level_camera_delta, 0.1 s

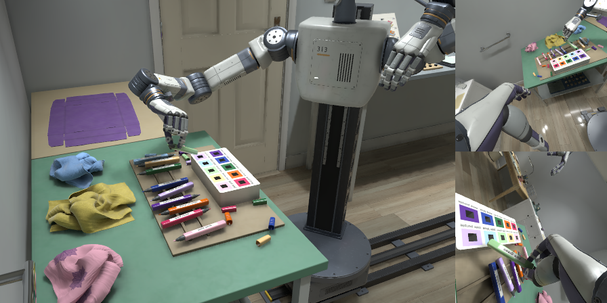R -151 512 1067, 3 84 -53, 87 -29 -40, 4, tips 15 33 124, 16 60 126, 6 44 67, -10 41 60, -21 41 53. L 434 294 1011, 0 98 21, 79 -12 59, 96, tips 15 12 123, 21 -106 124, 4 -106 125, -13 -107 122, -28 -104 102. Base. Camera 1456, 0 45 89, 100 0 0

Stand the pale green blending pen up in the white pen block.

R515490500485489504496t501508498i501493498m500500500r500500500l501500501 L500500500 B500500500
